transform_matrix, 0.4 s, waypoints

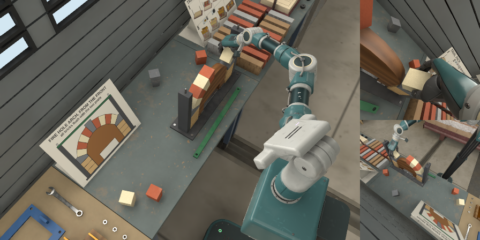R 443 -736 219, -3 -17 -98, 99 -14 0, 50, tips 15 14 124, 24 78 125, 6 79 125, -10 43 56, -22 41 51. Base. Camera 194 341 1369, 22 -46 -86, -90 -44 1
matrix: 0.133 0.991 -0.026 0.443 0.976 -0.136 -0.173 -0.736 -0.175 -0.002 -0.985 0.219; gripper: 0.050; thumb: 0.015 0.014 0.124; index: 0.024 0.078 0.125; middle: 0.006 0.079 0.125; ring: -0.010 0.043 0.056; little: -0.022 0.041 0.051
base: 0.000 0.000 0.000

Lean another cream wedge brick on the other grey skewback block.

matrix: 0.142 0.990 -0.024 0.448 0.977 -0.144 -0.160 -0.734 -0.161 -0.001 -0.987 0.197; gripper: 0.035; thumb: 0.017 0.053 0.113; index: 0.022 0.058 0.121; middle: 0.005 0.058 0.119; ring: -0.011 0.042 0.056; little: -0.021 0.041 0.052
